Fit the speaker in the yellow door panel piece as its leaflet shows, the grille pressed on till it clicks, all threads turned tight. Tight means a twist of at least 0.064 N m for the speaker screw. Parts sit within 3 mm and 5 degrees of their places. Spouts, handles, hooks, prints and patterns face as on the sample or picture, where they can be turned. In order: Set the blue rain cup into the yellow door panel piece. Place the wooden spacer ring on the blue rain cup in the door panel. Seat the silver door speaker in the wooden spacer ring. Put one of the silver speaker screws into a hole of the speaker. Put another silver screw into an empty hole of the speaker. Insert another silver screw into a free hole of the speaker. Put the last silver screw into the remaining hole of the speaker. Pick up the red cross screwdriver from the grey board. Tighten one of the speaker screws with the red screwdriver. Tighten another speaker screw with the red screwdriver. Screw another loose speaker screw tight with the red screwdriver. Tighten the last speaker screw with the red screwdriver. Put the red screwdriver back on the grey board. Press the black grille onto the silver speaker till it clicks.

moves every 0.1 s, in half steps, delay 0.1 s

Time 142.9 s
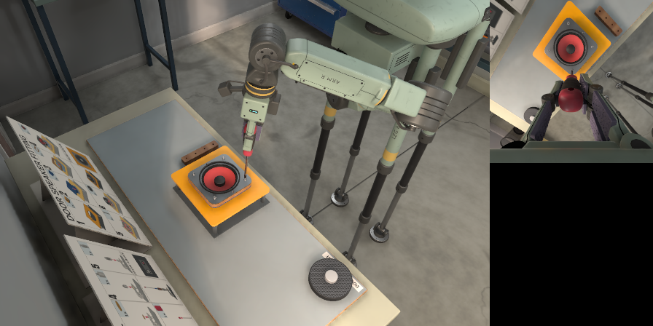C549 R500668418488599499510502599029e592641416

R500500500510376498500e488502495
R500500500510374498500e486502495
R500500500508374499500e489494501
R500500500507378498500e487494502
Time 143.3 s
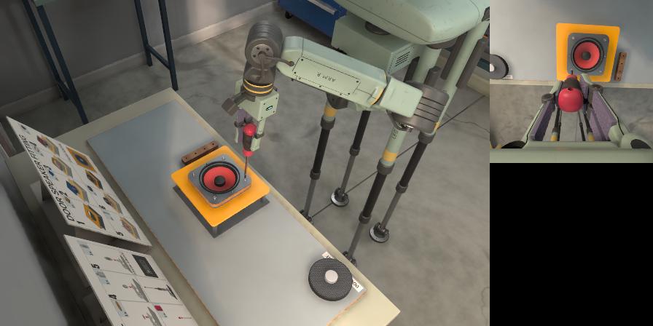C549 R500668418491599496428496569029e589641415

R500500500508374499500e486496501
R500500500508374499500e486500498
R500500500508382499500e490490505
R500500500506426500500
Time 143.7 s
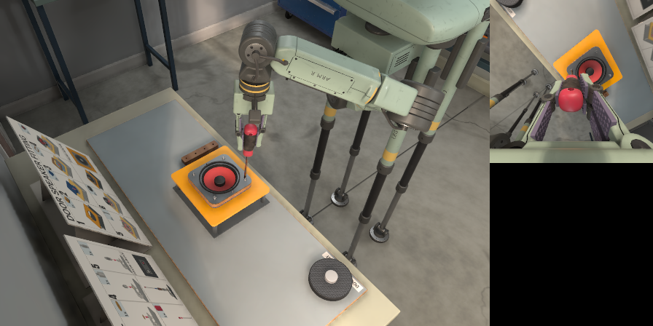C549 R500668418495600495401495488029e587641416

R500500500503470500500
hold
hold
R502506501
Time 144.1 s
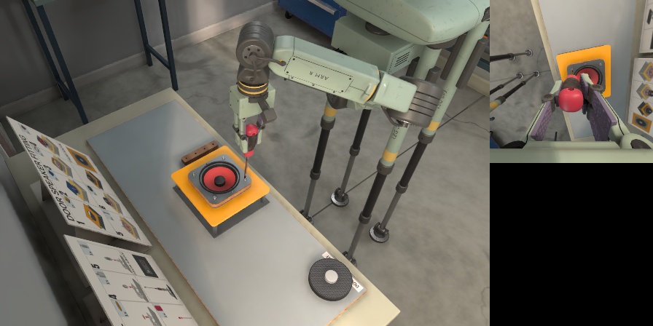C549 R500668418497600497411496455029e587639417

R502512501500508500500
R500510500497548500500
R499504502494594500500
R499504502492620501500
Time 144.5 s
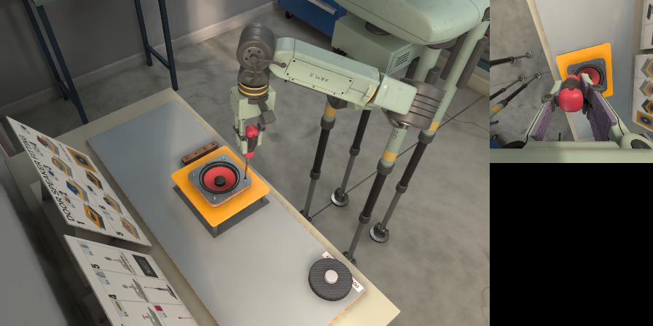C549 R500669418496600496406495467029e587641416

R500504500492624501500
R500504500493622502500e499538480
R500504500493626502500e511516494
R500504500493622502500e508514494
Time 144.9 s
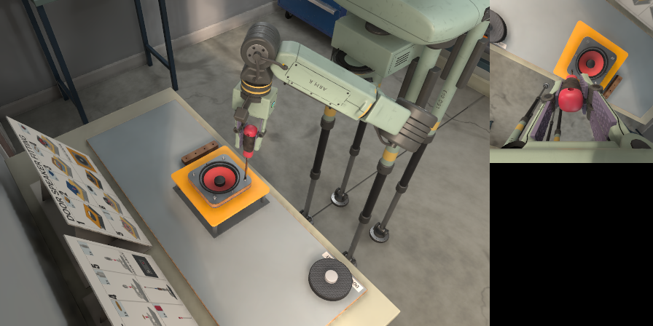C549 R500669418492600495414496551029e585650410

R500504500492622501500e505516494
R500504500492626501500e505510497
R500504500492624501500e505508497
R500504500492622501500e501510496
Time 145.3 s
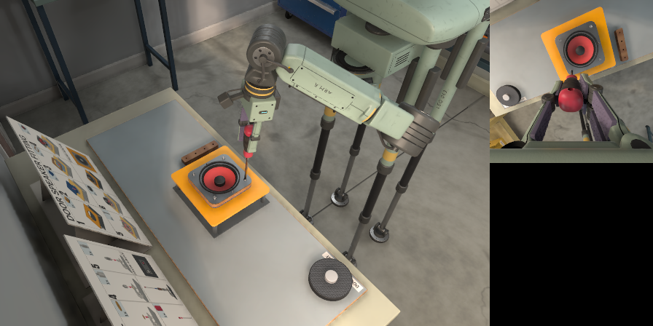C549 R501669418488599497484501599029e587652409

R498504499493624499500e500504497
R498504499493624499500e502496501
R500506500492624501500e497498500
R500506500492622501500e493502499
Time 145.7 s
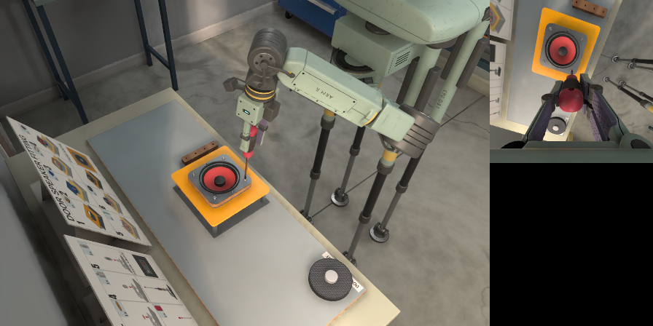C549 R500669418488599503566506575029e587652409

R498506499492626501500e490500499
R498506499492626501500e490498499
R500506500492624501500e486500498
R498506499492622501500e489496501
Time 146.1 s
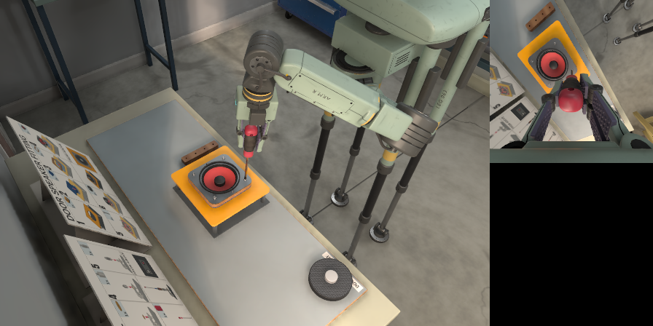C549 R501669418491599506600509496029e585652409

R498506499492626501500e490494502
R499506502492624501500e486502498
R499506502492616501500e481516491
R498506499497574500500
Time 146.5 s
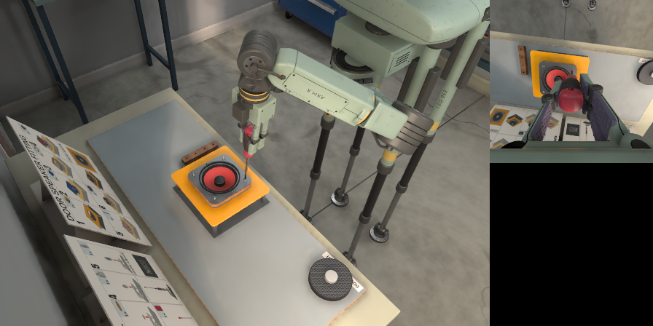C549 R501669418496600505561506421029e582651409

R498506499500530500500
hold
R500506500500502500500
hold
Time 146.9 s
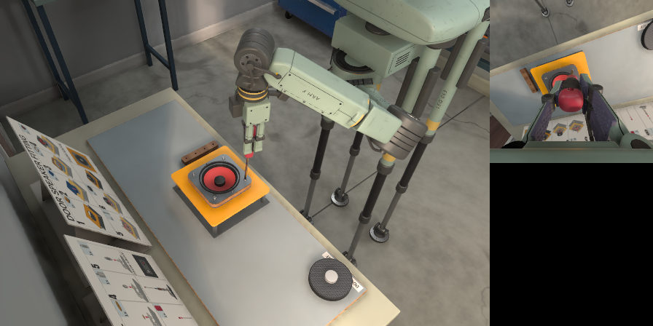C549 R500669418498600504532504405029e580653408

hold
R500496500503460500500
R500486500507418498500e523462520
R500486500508390499500e533448529
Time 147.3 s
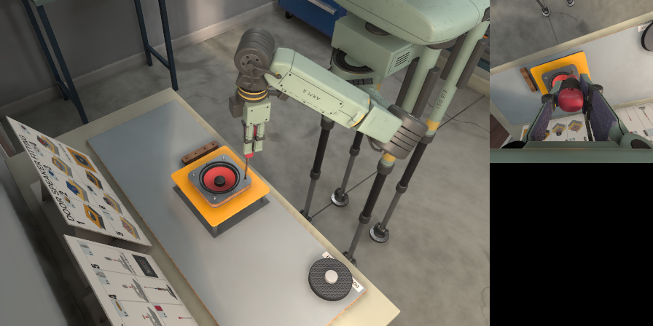C549 R500669418497600504540505409029e581652409

R500492500508380499500e539450531
R500498500508376499500e537456530
R500500500508374499500e528476519
R500500500508378499500e517498504
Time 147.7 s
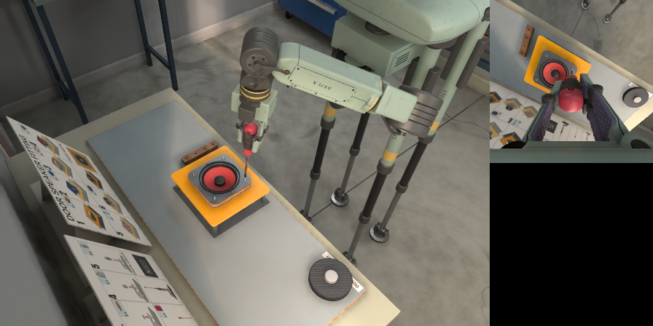C549 R500667418494600506595508469029e588642415

R500500500508376499500e513504501
R500500500508376499500e510502501
R500500500508376499500e509500502
R501500498510374498500e506502500
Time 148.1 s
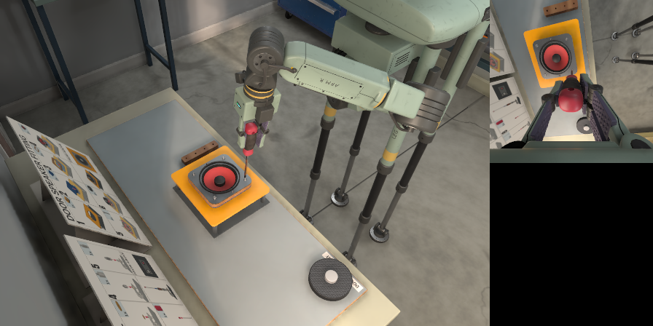C549 R500667418489599504584507554029e591642416

R502500501510374498500e501502498
R502500501508374499500e498502499
R500500500507376498500e496496502
R500500500510376498500e493494502
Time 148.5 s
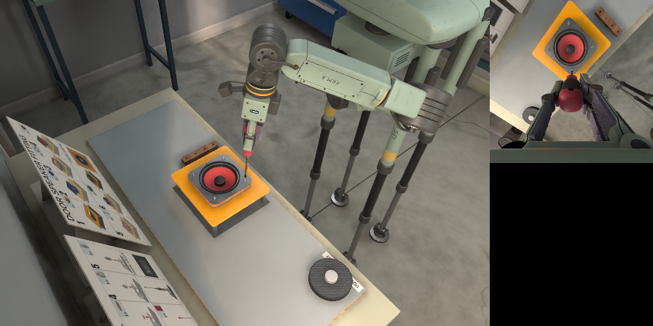C549 R501668418487599499509502600029e592642416

R499500502510374498500e489494501
R500500500508378499500e487498499
R500500500507376498500e486500498
R500500500507376498500e483502496
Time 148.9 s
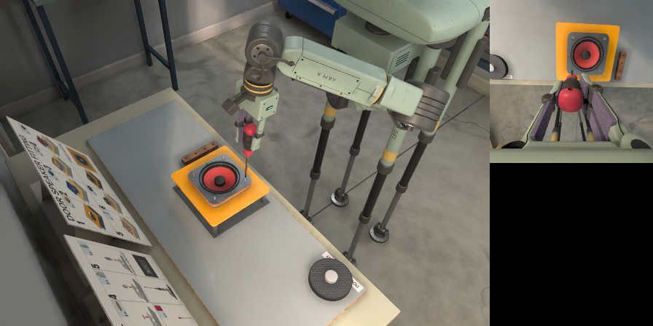C549 R500668418491599496429496570029e590641416

R500500500508374499500e484500497
R500500500508374499500e490492502
R500500500508384499500e489496501
R500500500506424500500
